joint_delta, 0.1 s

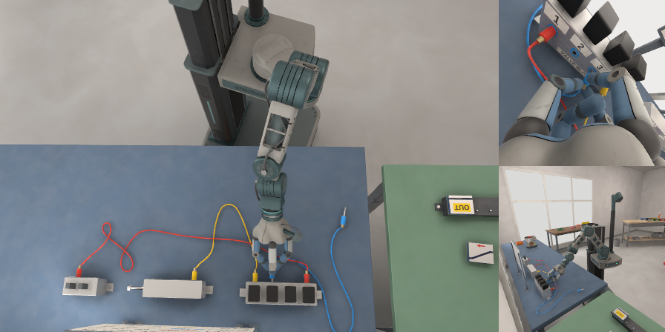R joints 36 55 29 117 -17 -16 72, 281 -635 44, 27 -73 -62, -94 -34 0, 3, tips 0 -10 157, 25 0 157, 0 12 158, 24 0 99. Torso joints 552. Base. Camera 307 -721 1292, -15 27 -95, 94 35 -5

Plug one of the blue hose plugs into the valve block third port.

R502495505489503505504497t500511494i500500500m500484490r500500501
